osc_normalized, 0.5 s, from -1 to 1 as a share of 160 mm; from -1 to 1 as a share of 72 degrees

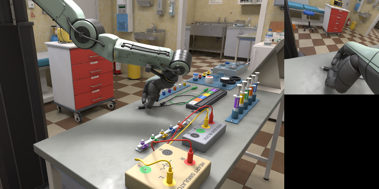R 442 330 13, -23 -27 -93, -81 59 2, 9, tips 22 37 129, 23 76 131, 8 53 90, -13 49 80. Base. Camera 1053 -318 375, -66 68 -33, 72 70 1

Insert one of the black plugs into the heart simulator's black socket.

[-0.040, -0.044, -0.091, 0.001, 0.001, 0.012, 0.85, 0.000, 0.000, 0.000, 0.000, 0.000, 0.000, 0.000, 0.000, 0.000, 0.000, 0.000, 0.000, 0.000, 0.000, 0.000]
